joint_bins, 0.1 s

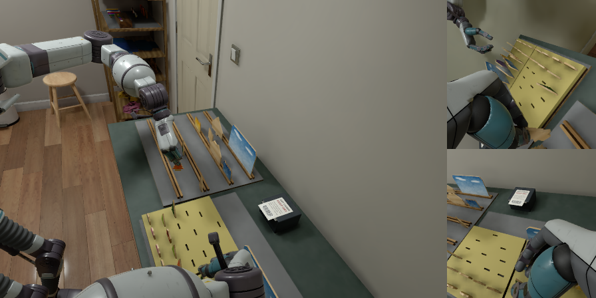R joints 133 49 -132 80 -33 55 172, 747 -278 229, -53 39 -76, 82 46 -34, 19, tips 21 38 153, 30 78 154, 6 78 154. L joints 102 64 -90 121 77 -42 -28, 648 176 189, 38 7 -92, -18 98 0, 0, tips 21 -46 153, 25 -67 155, 9 -56 78. Torso joints 484. Base. Camera 685 -618 881, 13 77 -62, 99 -10 9

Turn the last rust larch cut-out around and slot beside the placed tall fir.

128 128 128 128 128 128 128 41 128 128 128 128 128 128 128 128 128 125 119 132 119 155 120 87 1 128 128 128 128 128 128 128 128 128 128 128 128 128
